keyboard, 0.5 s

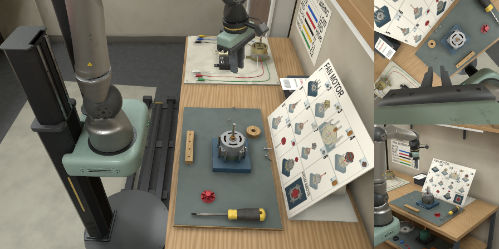R 140 512 777, 12 99 1, -69 9 -72, 18. Base. Camera 802, -1 69 72, 100 2 0

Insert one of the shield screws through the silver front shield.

> d23 f70 w98 i5 e29 j7
